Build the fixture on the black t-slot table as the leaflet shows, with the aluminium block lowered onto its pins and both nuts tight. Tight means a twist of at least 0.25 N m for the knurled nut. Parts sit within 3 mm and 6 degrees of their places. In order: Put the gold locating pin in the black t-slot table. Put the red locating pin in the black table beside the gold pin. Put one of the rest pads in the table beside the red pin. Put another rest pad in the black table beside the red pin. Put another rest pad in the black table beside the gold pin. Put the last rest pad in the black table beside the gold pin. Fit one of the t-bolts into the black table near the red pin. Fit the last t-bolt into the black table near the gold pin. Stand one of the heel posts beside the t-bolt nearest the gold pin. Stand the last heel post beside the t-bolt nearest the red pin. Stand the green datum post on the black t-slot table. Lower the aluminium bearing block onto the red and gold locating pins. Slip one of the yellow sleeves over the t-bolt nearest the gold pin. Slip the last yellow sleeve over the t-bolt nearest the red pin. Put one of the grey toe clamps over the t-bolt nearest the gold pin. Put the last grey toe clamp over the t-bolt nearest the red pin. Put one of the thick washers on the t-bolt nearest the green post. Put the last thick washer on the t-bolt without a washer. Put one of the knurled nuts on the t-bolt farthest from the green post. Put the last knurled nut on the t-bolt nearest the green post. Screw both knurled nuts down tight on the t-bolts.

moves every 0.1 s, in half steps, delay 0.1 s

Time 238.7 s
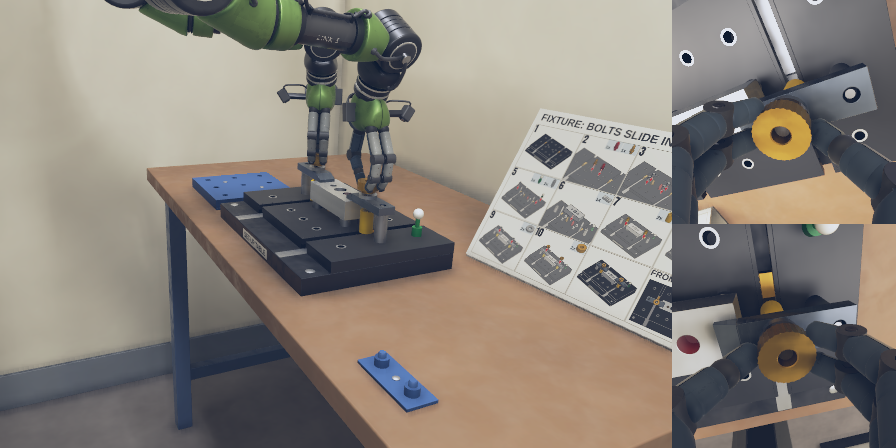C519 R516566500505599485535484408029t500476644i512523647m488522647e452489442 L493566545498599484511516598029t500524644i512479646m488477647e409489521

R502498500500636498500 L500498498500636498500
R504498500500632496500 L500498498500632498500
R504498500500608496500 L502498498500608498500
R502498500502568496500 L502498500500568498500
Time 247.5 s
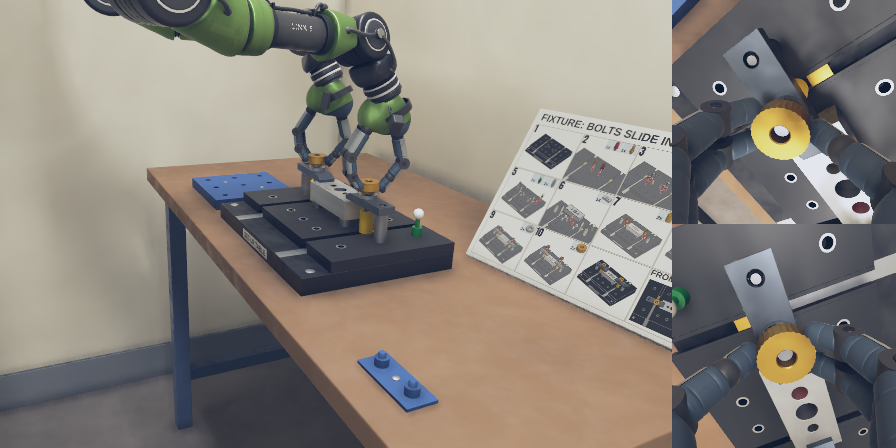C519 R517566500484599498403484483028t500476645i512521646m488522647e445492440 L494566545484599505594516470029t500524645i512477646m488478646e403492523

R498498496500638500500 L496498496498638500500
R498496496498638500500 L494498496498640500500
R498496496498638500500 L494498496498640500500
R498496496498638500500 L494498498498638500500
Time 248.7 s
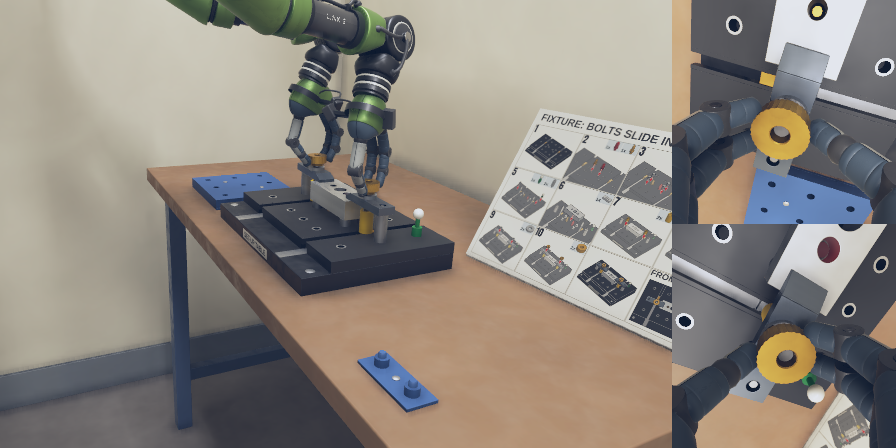C519 R516566500509599514552484584028t500476645i512521646m488523647e458482452 L493566545514599508415516450029t500523645i512477646m488478646e419482527

R494496500500638502500 L496498502500638500500
R496496500500638502500 L496498502500638500500
R496498502500638500500 L498498502500640500500
R496498502502640500500 L498498502502640502500
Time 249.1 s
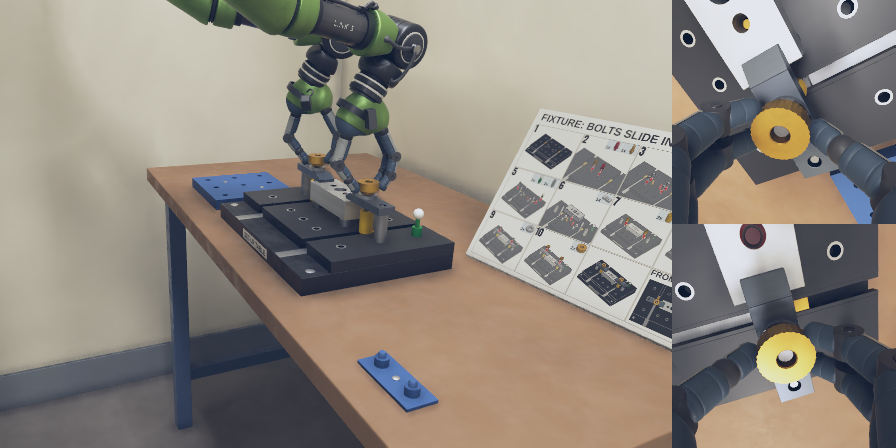C519 R516567500515599504596484524028t500476645i512521646m488523647e460482450 L493566545516599496404517523029t500523645i512477646m488478646e420482525

R498496502502640500500 L500498502502638500500
R498496502502640500500 L500498502502638500500
R500496502502638500500 L500498500502638500500
R500498502502638500500 L500498500502638500500
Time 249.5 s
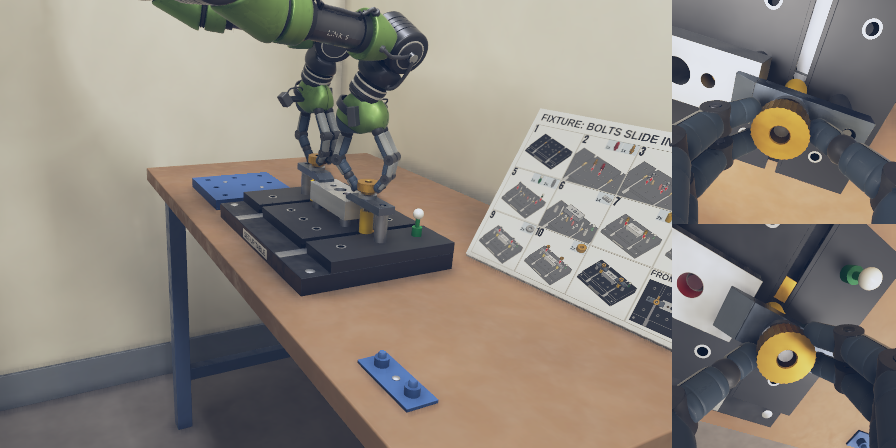C519 R516567500514599492585484450028t500476645i512521646m488523647e457485446 L493566545508599486447516583029t500523645i512477646m488478646e416485523

R502498502502638500500 L500498500502638500500
R500498500502638500500 L500498500500638498500
R500498500502638500500 L500498500500638498500
R500496500502638500500 L500498498500638498500t500487496i500512496m500512496
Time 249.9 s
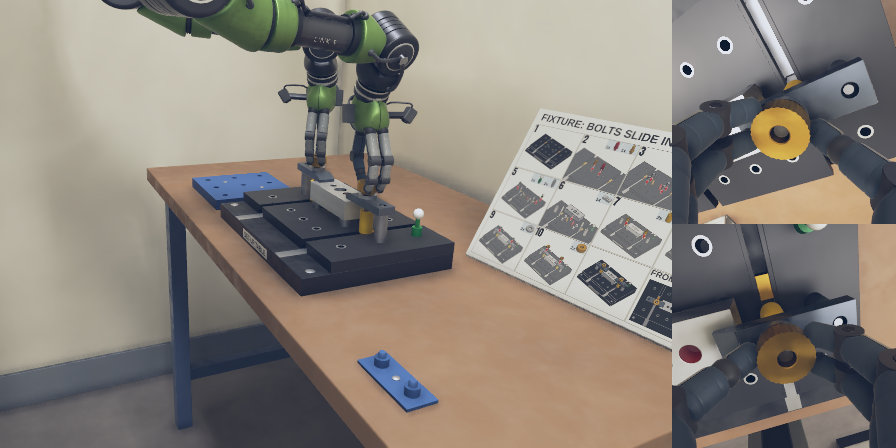C519 R516567500504599485526484405028t500476645i512521646m488523647e452489441 L493567545496599484521517596029t500523645i512477646m488478646e410489521

R502496500500636498500 L500498498500636498500
R502498498500632498500 L500498498500632498500
R502496500500608498500 L500498498500608498500
R500496500502568498500 L500498498500568498500
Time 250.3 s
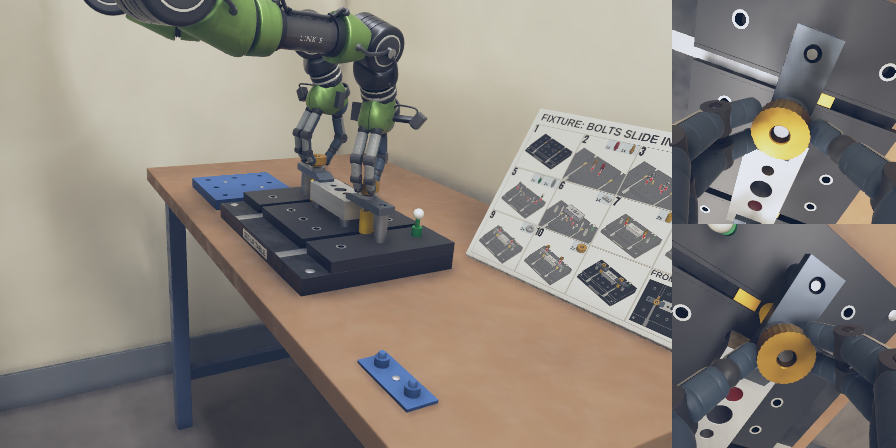C519 R517567500492599486454484413028t500476645i512521646m488523647e447492439 L494567545486599491581517556029t500524645i512477646m488478646e404492521

L500496500500532498500
hold
hold
hold
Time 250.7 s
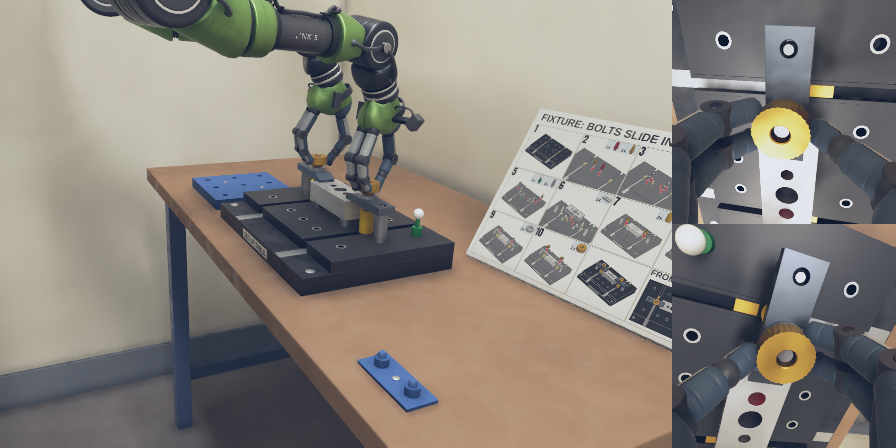C519 R517567500490599489437485424028t500476645i512521646m488522647e446492439 L494567545485599494591516538029t500524645i512477646m488478646e403492522

hold
hold
hold
L496496498
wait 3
Rt500511497i500491497m500490497 Lt500490497i500509497m500509497
Rt500504499i500497499m500497499 Lt500496499i500503499m500503499
Rt500499500i500501500m500501500 Lt500501500i500499500m500499500
Rt500498500i500502500m500502500 Lt500502500i500498500m500498500
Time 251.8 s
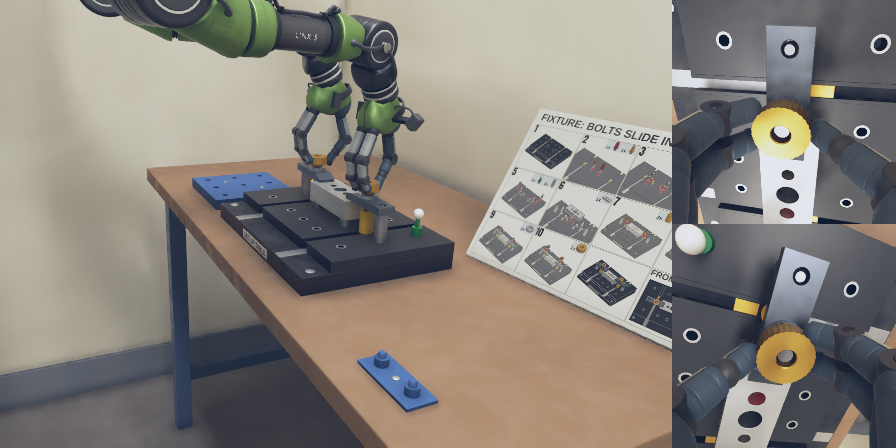C519 R517567500490599488437485424031t500475645i512522647m488524647e445492439 L494566545486599494591516538031t500525645i512476646m488477646e403492522

Rt500497500i500503500m500503500 Lt500503500i500497500m500497500
Rt500496500i500504500m500504500 Lt500503500i500496500m500496500
Rt500496500i500506500m500505500
Lt500502500m500497500
Lt500502500i500498500m500498500
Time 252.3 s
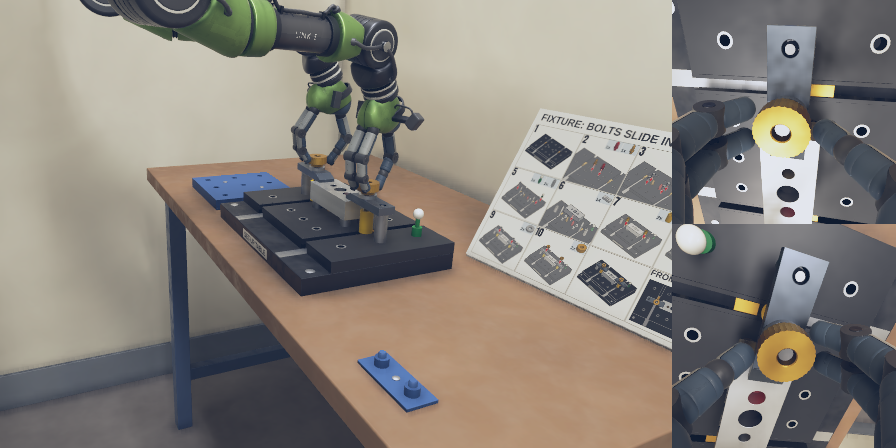C519 R517566500490599488437485424039t500471645i512526647m488528647e446492439 L494566545486599494591516538039t500528645i512473646m488473646e403492522

Lm500498500
R496498500500496500500 L498498500500496500500
R496498500500476500500 L498498500500474500500
R496498500500448500500 L496498502500446500500
